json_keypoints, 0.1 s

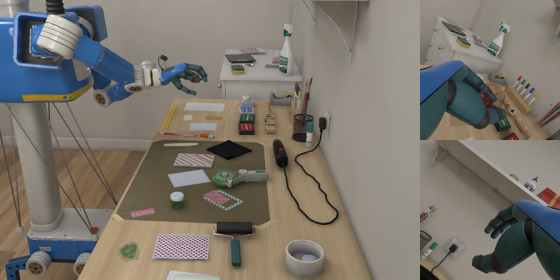R 600 -189 295, 76 20 -61, 59 16 79, 45, tips 15 17 124, 21 76 126, 5 77 126. L 569 192 215, 93 -19 -32, -21 -98 0, 9, tips 18 -28 124, 16 -58 124, 7 -46 61. Base. Camera 715 -1644 693, -5 92 -38, 100 5 0
{"right": {"points": [508.0, -213.0, 368.6, 580.6, -194.1, 269.5, 618.9, -183.9, 320.6], "thumb": [15.3, 16.8, 124.4], "index": [21.0, 76.3, 125.6], "middle": [4.6, 76.7, 125.5]}, "left": {"points": [458.2, 215.8, 254.0, 566.3, 178.0, 215.3, 572.3, 206.8, 215.2], "thumb": [18.1, -27.6, 124.3], "index": [16.4, -58.1, 124.4], "middle": [6.5, -46.0, 60.5]}, "base": [0.0, 0.0, 0.000]}

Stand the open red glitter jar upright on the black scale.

{"right": {"points": [508.7, -213.0, 368.2, 581.0, -193.9, 269.0, 619.5, -183.8, 320.2], "thumb": [15.6, 16.3, 124.4], "index": [21.0, 75.8, 125.6], "middle": [4.6, 76.0, 125.5]}, "left": {"points": [458.7, 215.5, 253.8, 567.7, 182.3, 214.9, 571.8, 201.9, 214.9], "thumb": [19.8, -67.4, 107.0], "index": [22.5, -26.0, 107.2], "middle": [6.5, -44.7, 62.9]}, "base": [-10.6, 51.0, -0.012]}
